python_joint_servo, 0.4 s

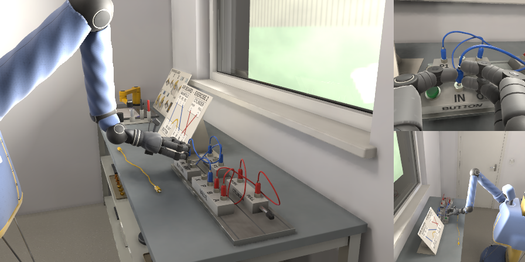R joints 134 -2 -132 128 -74 -48 -46, 787 31 100, 95 3 -31, 2 -100 -3, 5, tips 0 -14 159, 15 11 161, -15 15 162. Torso joints 377. Base. Camera 573 -1284 538, 18 95 -27, 98 -19 -1
arm.servo_j([2.337, -0.034, -2.312, 2.229, -1.286, -0.844, -0.798])
arm.gripper.move(0.005)
arm.move_thumb(0.000, -0.014, 0.159)
arm.move_index(0.015, 0.011, 0.161)
arm.move_middle(-0.015, 0.015, 0.162)
torso.move(0.377)
base.move(0.000, 0.000, 0.000)

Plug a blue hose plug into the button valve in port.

arm.servo_j([2.327, -0.043, -2.318, 2.226, -1.292, -0.851, -0.785])
arm.gripper.move(0.000)
arm.move_thumb(0.000, 0.004, 0.147)
arm.move_index(0.015, -0.003, 0.152)
arm.move_middle(-0.015, -0.003, 0.152)
